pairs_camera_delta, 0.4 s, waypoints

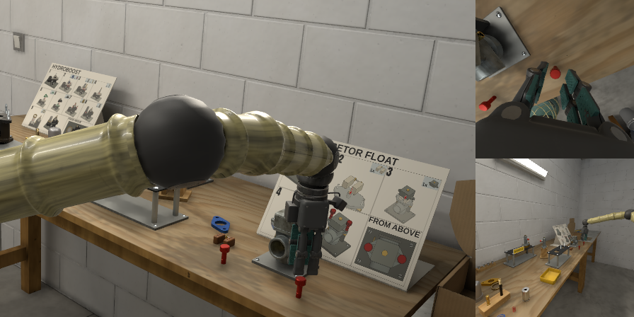R 137 216 1177, -9 96 28, 14 29 -95, 34. Base. Camera 595, 9 -96 -27

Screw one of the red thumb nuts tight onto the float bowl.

position x=-2 y=+34 z=+9 rotation rx=+0.0 ry=+0.2 rz=+0.1
